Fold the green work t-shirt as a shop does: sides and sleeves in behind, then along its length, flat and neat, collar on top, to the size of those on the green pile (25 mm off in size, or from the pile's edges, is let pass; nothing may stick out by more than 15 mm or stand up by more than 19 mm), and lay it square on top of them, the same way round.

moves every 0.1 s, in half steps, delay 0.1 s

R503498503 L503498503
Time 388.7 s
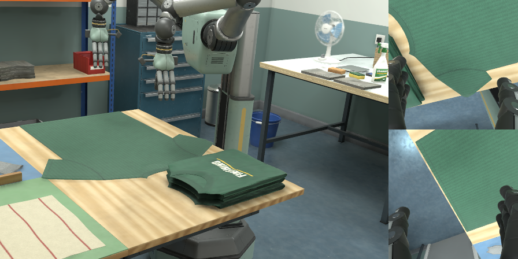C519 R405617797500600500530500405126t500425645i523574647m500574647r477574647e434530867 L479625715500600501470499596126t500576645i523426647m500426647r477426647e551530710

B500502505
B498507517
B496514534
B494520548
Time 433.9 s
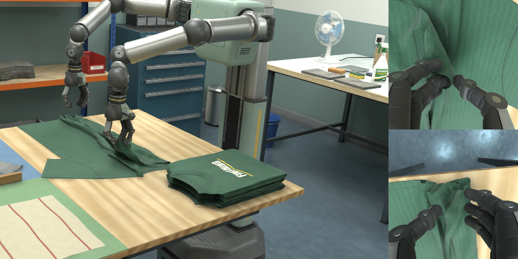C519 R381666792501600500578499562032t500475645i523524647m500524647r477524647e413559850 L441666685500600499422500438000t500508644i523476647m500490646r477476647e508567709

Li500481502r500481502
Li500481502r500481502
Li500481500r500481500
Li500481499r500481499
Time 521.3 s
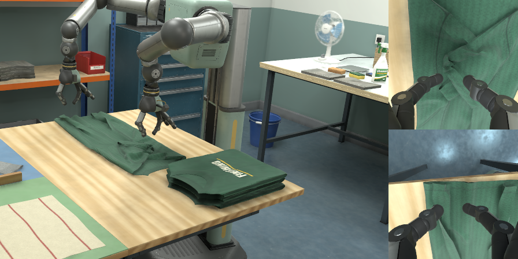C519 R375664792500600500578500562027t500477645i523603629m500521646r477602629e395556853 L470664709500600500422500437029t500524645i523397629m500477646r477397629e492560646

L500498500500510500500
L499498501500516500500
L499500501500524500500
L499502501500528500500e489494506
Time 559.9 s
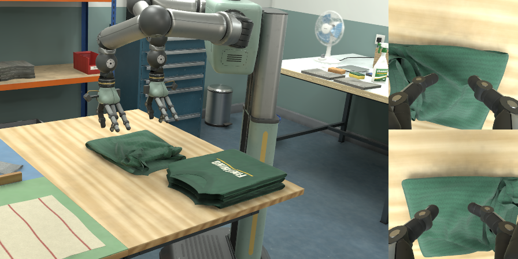C519 R473656732505600494565492424042t500469645i523603629m500529647r477603629e447554799 L431656697505600494436508576043t500531645i523397629m500471646r477397629e473553653

R466522548493502496500 L462522547493502496500e452504582
R466526551494502494500 L460524548493502496500e453500592
R467528549494502494500 L459526547494500497500e461510586
R467530547494502497500e498516555 L463530545496500496500
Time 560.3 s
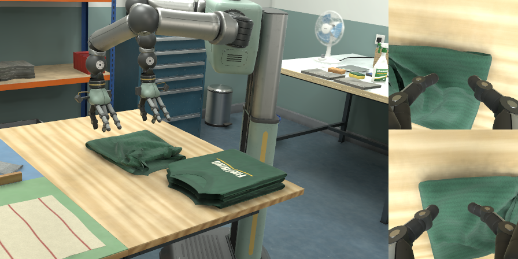C519 R466661743509599489563486424042t500469645i523603629m500529647r477603629e444558815 L422661707509599489437514577043t500531645i523397629m500471646r477397629e463554670

R470532544494502497500e500516554 L466530539496502496500
R479526532 L474524528496502499500
R486518523497500497500 L484518521
R496508510 L496508510
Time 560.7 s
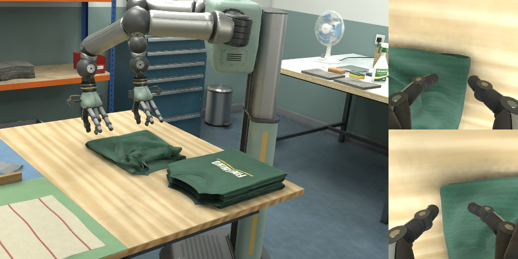C519 R459668751511598486562482424042t500469645i523603629m500529647r477603629e443561826 L414668715512598486438519576043t500531645i523397629m500471646r477397629e457559687

L501500501500500500500
hold
R501498499
hold
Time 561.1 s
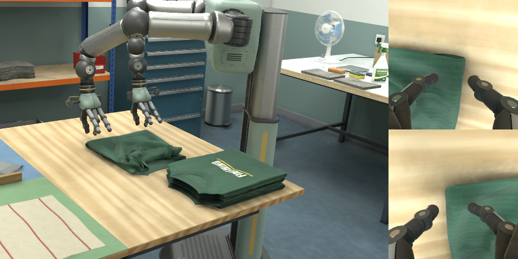C519 R458669753512598485562481424042t500469645i523603629m500529647r477603629e443562828 L413669717512598486438519576043t500531645i523397629m500471646r477397629e457560689

hold
R500498500
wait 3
R501506499 L501506501
R500516497 L503516503
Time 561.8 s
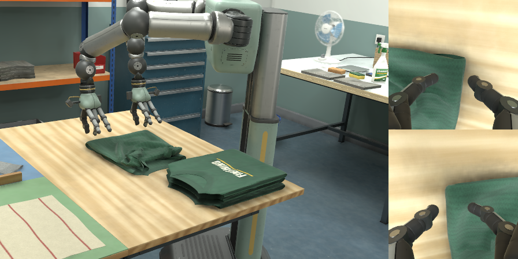C519 R458669753512598485562481424042t500469645i523603629m500529647r477603629e443562828 L413669717512598486438519576043t500531645i523397629m500471646r477397629e457560689

R499524496 L504524504
R499526496 L504526504
R500526497 L504526504
R500526497 L503526506499500501500
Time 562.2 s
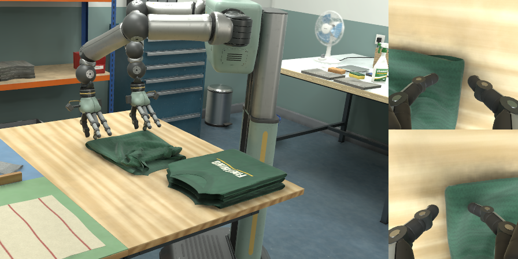C519 R457674752512598485562481424042t500469645i523603629m500529647r477603629e443565826 L413674717512598486438519576043t500531645i523397629m500471646r477397629e457564691

R500522497 L503522506
R500518497 L504518504
R500510497 L501508501500500500500
L503502500
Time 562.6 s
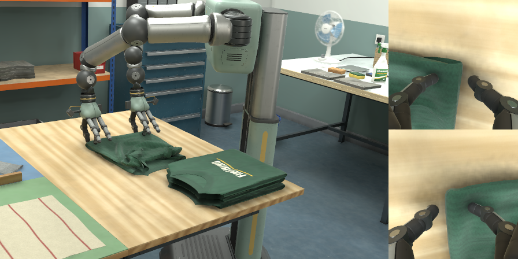C519 R457679751512598485562481424042t500469645i523603629m500529647r477603629e444569824 L413679718512598485438519576043t500531645i523397629m500471646r477397629e456567693

hold
hold
hold
R501500501
R501502501 L503502500
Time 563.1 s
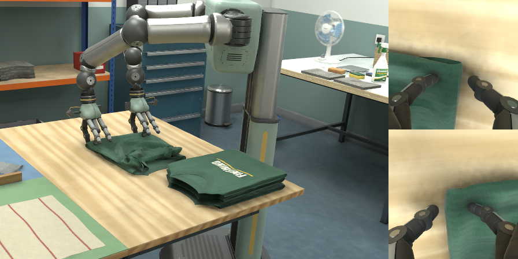C519 R457679751512598485562481424042t500469645i523603629m500529647r477603629e444569824 L414680718512598485438519576043t500531645i523397629m500471646r477397629e456568693

R503502500 L503504500
R503504500 L503504500
R503504500 L504502499
R503504500 L504502499
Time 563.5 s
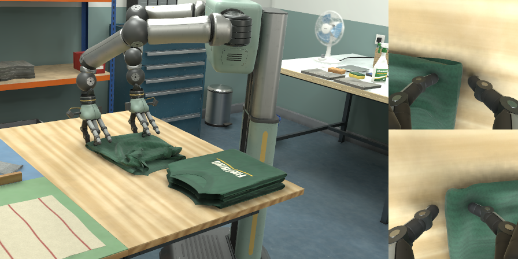C519 R457680751512598485562481424042t500469645i523603629m500529647r477603629e444570824 L413680718512598485438519576043t500531645i523397629m500471646r477397629e456568693

R503504500 L504504499
Lm500501501
R503504500
hold
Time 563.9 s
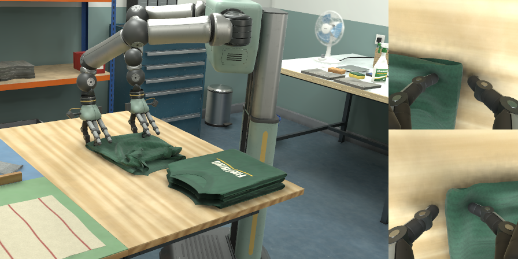C519 R457681751512598485562481424042t500470645i523603629m500529647r477603629e444570824 L414681718512598485438519576042t500530645i523397629m500471647r477397629e457569693

hold
Rm500499500
hold
Lt500501501
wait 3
Lm500500499
hold
hold
Lm500499500
hold
Rt500499500
hold
L503504497t500502500
hold
hold
Rt500499501
hold
Lt500502501m500500501
hold
hold
Rm500501500
hold
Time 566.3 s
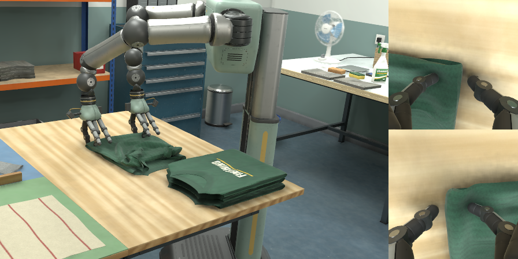C519 R457681751512598485562481424042t500469645i523603629m500529647r477603629e444570824 L414681718511598485438518577042t500530645i523397629m500471647r477397629e457569693

hold
Rt500501500m500499500 Lt500500501m500503500
R504504499t500505500m500495500 L506502497t500496500m500506499
R507502496499500499500 L506502494497500497500t500495500
R507502493497500497500t500505500m500495500 L507502493t500495500m500506500
R506502494t500505500m500495500 L509500494496500499500t500495500m500505500
R507500496t500505500m500495500 L509500494t500495500m500505500
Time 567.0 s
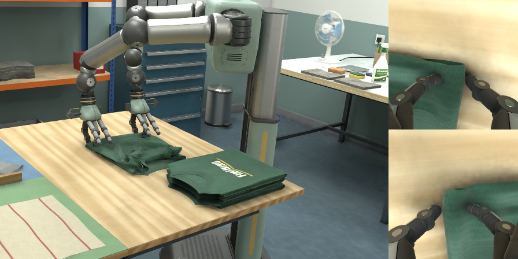C519 R457681750512598485562480424034t500474645i523603629m500525647r477603629e444571824 L414681717512598484439520576032t500526645i523397629m500476647r477397629e456569693

R507500496497500497500t500505500m500495500 L507500496499500499500t500495500m500505500
R507500496t500505500m500495500 L507500496497500497500t500495500m500505500
R506500494t500505500m500495500 L507500496t500495500m500505500
R506502494497500500500t500505500m500495500 L507500496t500495500m500505500
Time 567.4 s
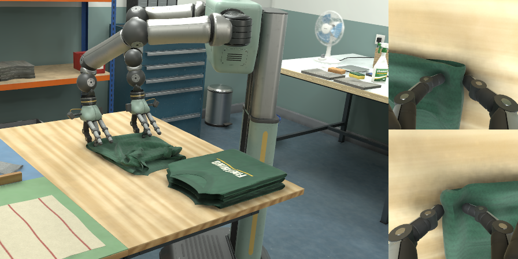C519 R458681749514598483561478424024t500479645i523603629m500520647r477603629e444571824 L415681716514597482439522576024t500522645i523397629m500481647r477397629e456569694

R506502494t500505500m500495500 L506500494499498499500t500495500m500506500
R506502494497500497500t500505500m500495500 L506500494t500494500m500506500
R506502494t500505500m500494500 L507500496499500499500m500507499
Rt500505500m500495500 Lt500494500m500508499
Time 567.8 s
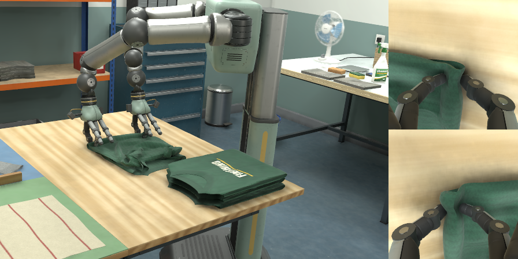C519 R459681748515597481561476424015t500483645i523603629m500516647r477603629e444572824 L416681715515597482438523575017t500518645i523397629m500484648r477397629e456569694

Rt500505500m500494500 L504502499t500494500m500507499
Rt500506500m500494500 Lt500494499m500507499
Rm500498499 Lt500493499m500503499
Rt500505498m500492497 Lt500492497i500502502m500513495r500502501
Rt500512495i500497502m500481492r500495504 Lt500485494i500505504m500524489r500505504
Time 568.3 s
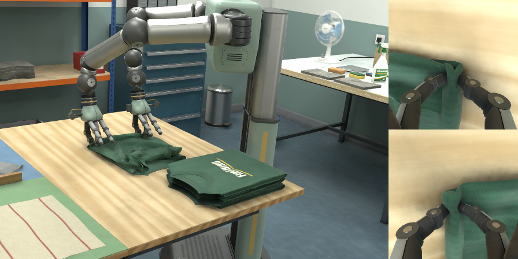C519 R459681747515597481561476425010t500486646i523603629m500514648r477603629e444572824 L416681715515597481439524575011t500514646i523397629m500486648r477397629e456569694

R503504500t500518491i500494505m500471486r500494505 Lt500480489i500506505m500533482r500506505
Rt500520490i500494505m500468483r500494505 Lt500481490i500506505r500506505
Ri500494505r500494505 L503502500500500500500i500506505m500529484r500506505
Rt500518491i500494505m500470484r500494505 Li500506505r500507505
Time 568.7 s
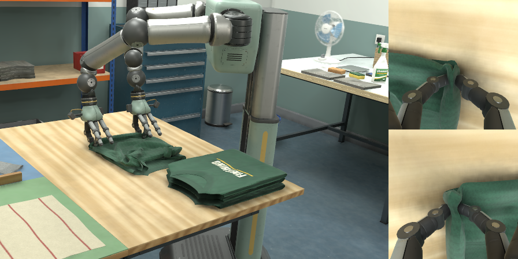C519 R459681747515597481561476425005t500489644i523598633m500512647r477598633e444572824 L416681715515597481439524575003t500510644i523403633m500490646r477403634e456569694

Ri500493505r500493505 Li500507505r500507504
Ri500493505r500493504 Li500507504r500507504
Rr500493504 Li500507504r500507504
Ri500496503r500493504 Li500507504r500507504
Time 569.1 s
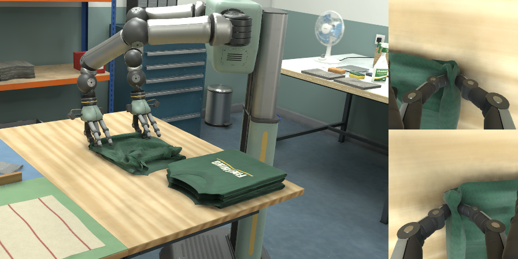C519 R459681747515597481561476425005t500489644i523591639m500512647r477590639e444572824 L416681715515597481439524575003t500510644i523410639m500490646r477412639e456569694

Rr500493504 Li500507504r500507504
Ri500499500r500493504 Li500506503r500507504
Ri500501499r500494503
Li500503501
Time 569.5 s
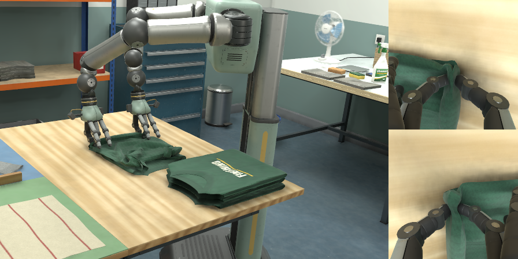C519 R459681747515597481561476425005t500489644i523587641m500512647r477582643e444572824 L416681715515597481439524575003t500510644i523418644m500490646r477419644e456569694

Rr500497501 Li500503501
hold
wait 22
R501500504 L503498500
R501494504 L503492500
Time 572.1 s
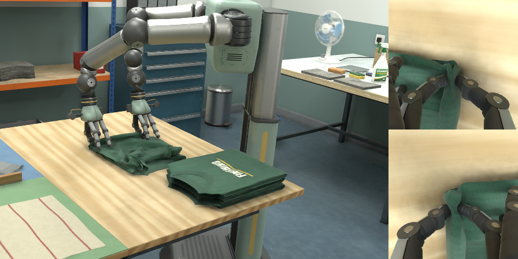C519 R459681747515597481561476425005t500489644i523584643m500512647r477578645e444572824 L416681715515597481439524575003t500510644i523422645m500490646r477422645e456569694

R503484503501500501500 L501482501
R504472501 L500470500501500501500
R503460500501500501500 L501460499
R503452500503500503500 L503450497503500503500
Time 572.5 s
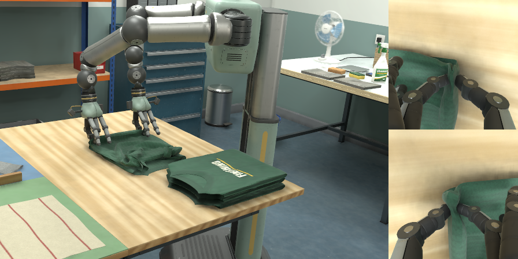C519 R459676748515597481561476424004t500489644i523584643m500511647r477578645e444570825 L416676715515597481439524575002t500510644i523422645m500490646r477422645e456566693

R503446500 L504446499
R506442500504500501500 L503440500503500500500
R504436499 L503436500504502501500
R504434499504500501500 L504434499
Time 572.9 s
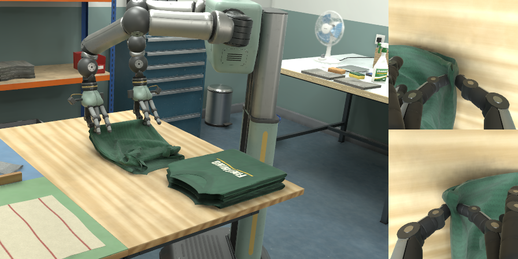C519 R460664747513598484561479424004t500489644i523584643m500511647r477578645e443563825 L416664715513598483439522576002t500510644i523422645m500490646r477422645e457558687

R504432496504500504500e503450492 L506432497503500503500e510448484
R507432493503500503500e504450490 L509430494503500503500e514442483
R510430490504500501500e506452489 L510428490504500501500e516448479
R511432489504500501500e506456486 L510432490504500501500e517456477
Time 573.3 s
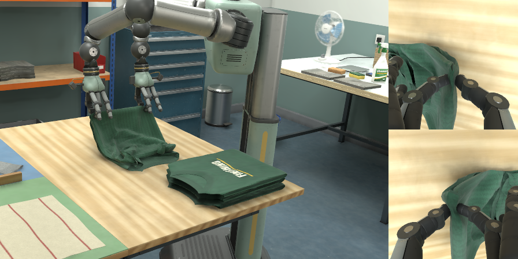C519 R461649746511598486562482423004t500489644i523584643m500511647r477578645e444552824 L417649713511598485439518577002t500510644i523422645m500490646r477422645e460547682

R513434487503500503500e507458484 L511434489503500503500e520448483
R513432487504500504500 L513432487503500503500e524444482
R513432487504500504500 L514432489506500503500e524454479
R514434486503500503500 L516432487
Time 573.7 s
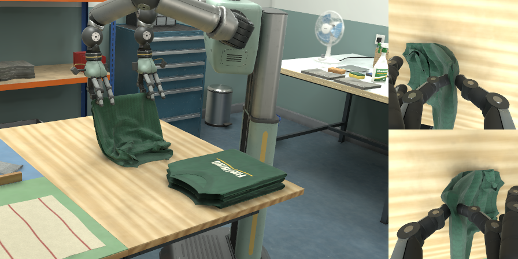C519 R463635743509599489562486423004t500489644i523584643m500511647r477578645e446542821 L419635711509599488438515577002t500510644i523422645m500490646r477422645e465535676

R516436485504500501500 L516434485503500503500
R516434482506500503500e521442473 L516432485504500504500e533450482
R517436480e528428472 L517434483506500503500e538448482
R521436479504500504500 L518436482506500503500
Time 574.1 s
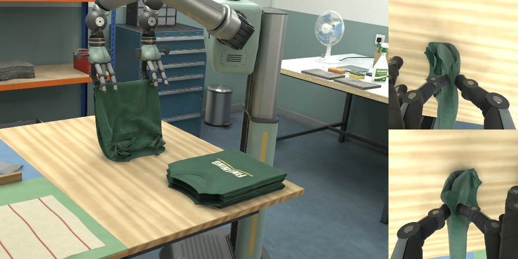C519 R466621740507599492562490423004t500489644i523584643m500511647r477578645e449531816 L422620707506599491438511578002t500510644i523422645m500490646r477422645e472525670

R520436480504500504500 L520436480503500503500
R520436480503500503500e531448477 L520436480503500503500
R517438480503500503500e541438479 L518436482504500501500e540460486
R518438482504500504500e540446478 L518436482503500503500e542456492
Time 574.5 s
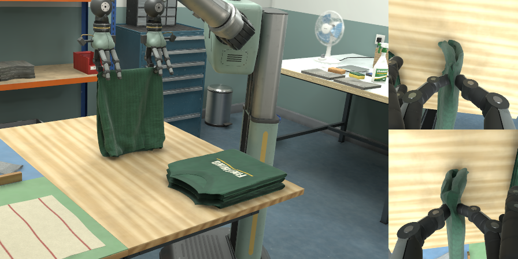C519 R470607735504600495563493422004t500489644i523584643m500511647r477578645e456519811 L426607702504600495438507578002t500510644i523422645m500491646r477422645e481517664

R520438483504500504500e534460477 L518438485504500504500e540466489
R517442486504500501500e538456482 L517442486506500503500
R513448487504500501500e545452483 L514446486
R511454489503500503500e538462485 L511454489503500503500e527478499
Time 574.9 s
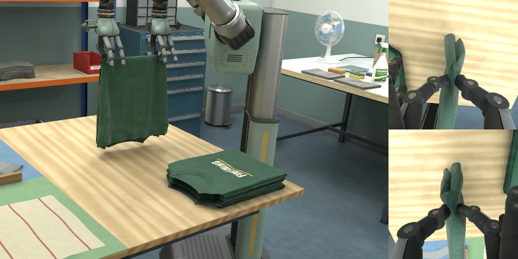C519 R473594731502600498563498422004t500489644i523584643m500511647r477578645e465507806 L429594698502600498437503578002t500510644i523422645m500491646r477422645e490509660

R510460490e528474486 L510460493e528474503
R510468493501500501500e520484489 L510468496501500501500e520480503
R508478497501500501500 L508478497e510490501
R504486499 L504486499e506496500
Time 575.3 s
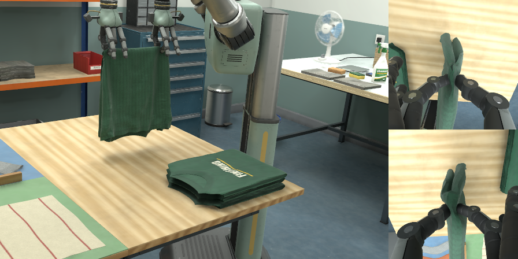C519 R475587728500600500563500422004t500489644i523584643m500511647r477578645e472501804 L431586696500600500437501578002t500510644i523422645m500491646r477422645e496504660

hold
L501496501500500500500
L503498503
hold
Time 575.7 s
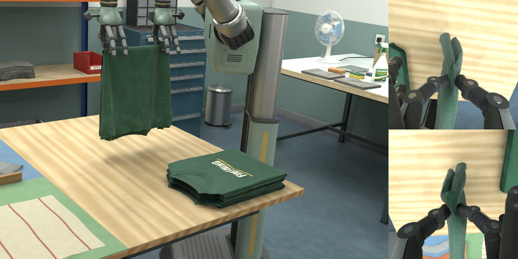C519 R475585728500600500563500422004t500489644i523584643m500511647r477578645e473500803 L431585695501600500437501578002t500510644i523422645m500491646r477422645e497503660

hold
hold
R504498504
L501498504
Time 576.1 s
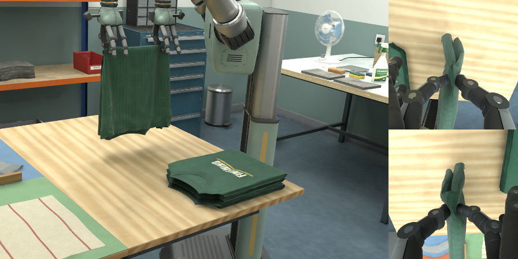C519 R475585728500600500563500422004t500489644i523584643m500511647r477578645e473500803 L431585695501600500437500578002t500510644i523422645m500491646r477422645e497503660

R503498506
hold
hold
hold
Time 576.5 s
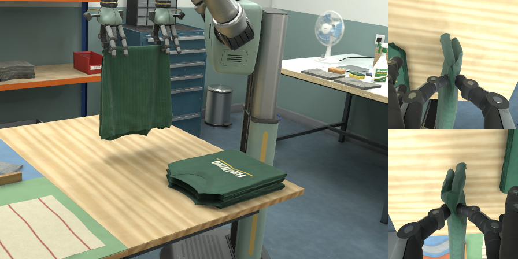C519 R475585729500600500563500422004t500489644i523584643m500511647r477578645e473500804 L431585696501600500437501578002t500510644i523422645m500491646r477422645e497503660

hold
hold
hold
hold
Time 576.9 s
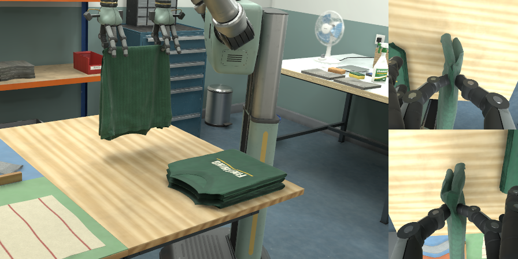C519 R475585728500600500563500422004t500489644i523584643m500511647r477578645e473500804 L431585696501600500437501578002t500510644i523422645m500491646r477422645e497503660

hold
hold
hold
hold
hold
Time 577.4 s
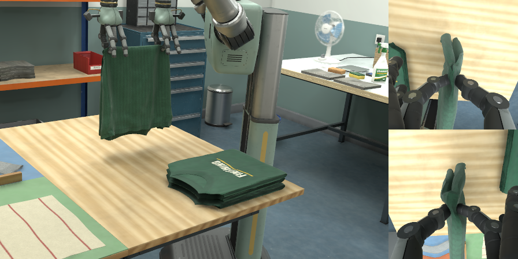C519 R475585728500600500563500422004t500489644i523584643m500511647r477578645e473500804 L431585696501600500437501578002t500510644i523422645m500491646r477422645e497503660

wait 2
B499501501
B493505507
B484511515
B476516524
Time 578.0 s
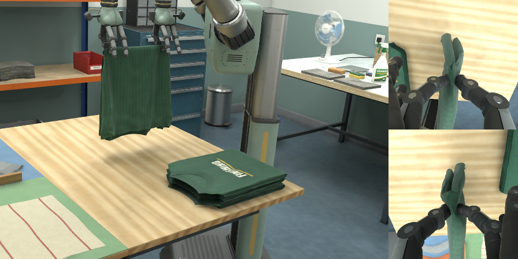C519 R476586728501600500563500423004t500489644i523584643m500511647r477578645e473500802 L432586694501600500437501577002t500510644i523422645m500491646r477422645e499503659

B468522532
R511498494 B460526539
R507498496501500501500 L507498499501500501500 B454530544
L504498501 B450533549
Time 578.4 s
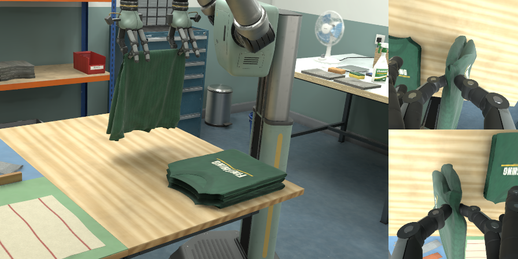C519 R495585713500600500570500429004t500489644i523584643m500511647r477578645e485500787 L454585676501600500430501571002t500510644i523422645m500491646r477422645e524503647

B446535553
B445535554
R499500507 B443536556
L504496504 B446534553
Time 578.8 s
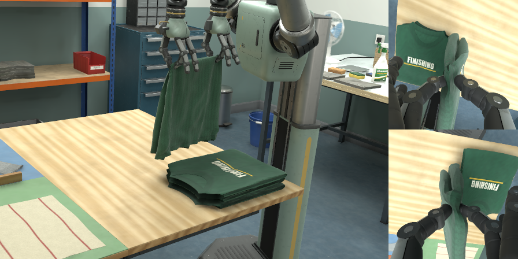C519 R529586692500600501581500441004t500489644i523585643m500511647r477578645e508500764 L495586649501600500419500559002t500510644i523422645m500491646r477422645e569503631

B447534553
B451532549
B457528542
B462525537
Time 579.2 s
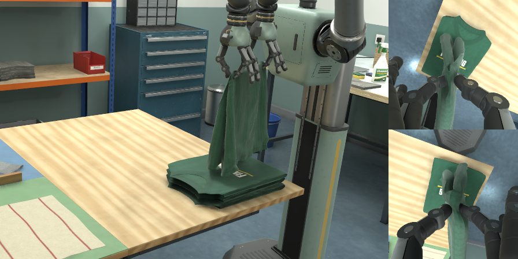C519 R567586678499600501589501454004t500489644i523585643m500511647r477578645e533500745 L540585630500600500411500546002t500510644i523422645m500491646r477422645e614503624

B469521531
B478515523
B487509514
B494504506
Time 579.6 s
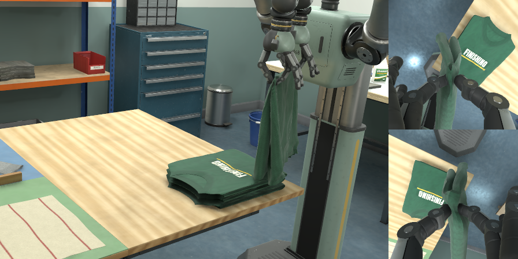C519 R590585672499600501593501463004t500489644i523585643m500511647r477578645e550500736 L568585621500600500407500537002t500510644i523422645m500491646r477422645e642503623

hold
hold
hold
hold
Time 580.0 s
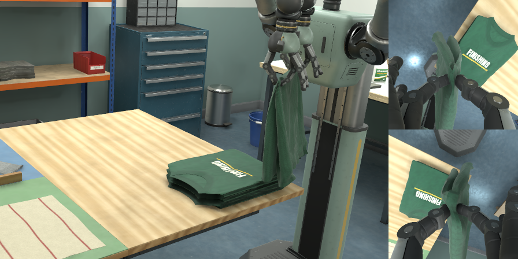C519 R591586671500600501593500464004t500489644i523585643m500511647r477578645e552500735 L569586621501600500407500536002t500510644i523422645m500491646r477422645e645503623

hold
hold
hold
hold
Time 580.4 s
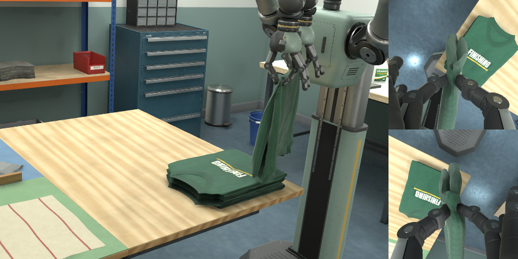C519 R592585671499600501593501464004t500489644i523585643m500511647r477578645e552500735 L571585621500600500407500536002t500510644i523422645m500491646r477422645e646503623

L499498504
hold
hold
hold
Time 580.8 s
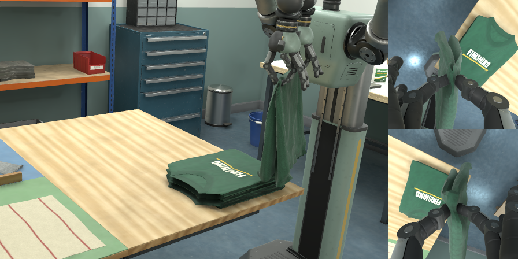C519 R592586671500600501593500464004t500489644i523585643m500511647r477578645e552500735 L570585621500600500407500536002t500510644i523422645m500491646r477422645e645503623

hold
hold
hold
hold
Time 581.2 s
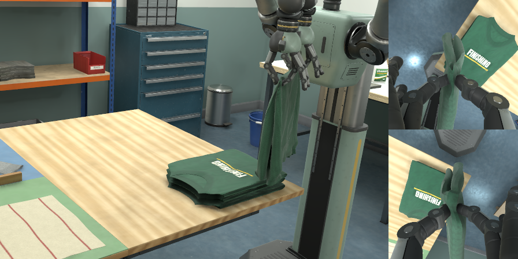C519 R592586671500600501593501464004t500489644i523585643m500511647r477578645e552500735 L570585621500600500407500536002t500510644i523422645m500491646r477422645e646503623

hold
hold
hold
hold
